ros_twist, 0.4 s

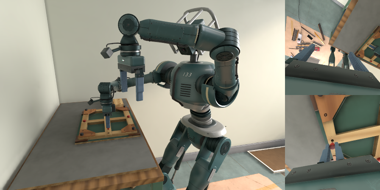R 492 -139 89, 0 0 -100, -26 -97 0, 16. L 511 234 366, 0 0 -100, 0 -100 0, 110. Base. Camera 752 777 529, -44 -85 -28, -88 47 -1

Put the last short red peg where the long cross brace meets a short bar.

right_twist: {linear: {x: 0.002, y: 0.000, z: -0.038}, angular: {x: 0.00, y: 0.00, z: 0.00}}
right_gripper: {position: 0.000}
left_twist: {linear: {x: 0.000, y: 0.000, z: 0.000}, angular: {x: 0.00, y: 0.00, z: 0.00}}
left_gripper: {position: 0.110}
cmd_vel: {linear: {x: 0.000, y: 0.000}, angular: {z: 0.000}}
